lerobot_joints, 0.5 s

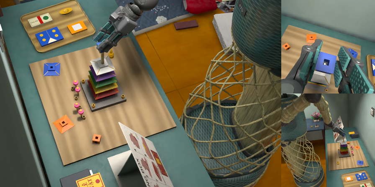R joints 125 23 33 132 30 51 127, 667 -72 341, 68 12 -73, 17 -98 -1, 33. Torso joints 822. Camera 821 884 1478, -18 -52 -83, -97 22 7
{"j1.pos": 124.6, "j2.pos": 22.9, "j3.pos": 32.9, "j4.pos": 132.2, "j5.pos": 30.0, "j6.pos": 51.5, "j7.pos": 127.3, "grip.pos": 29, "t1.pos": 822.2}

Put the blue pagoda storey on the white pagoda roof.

{"j1.pos": 119.9, "j2.pos": 22.5, "j3.pos": 32.5, "j4.pos": 130.7, "j5.pos": 26.0, "j6.pos": 53.4, "j7.pos": 129.0, "grip.pos": 26, "t1.pos": 822.5}
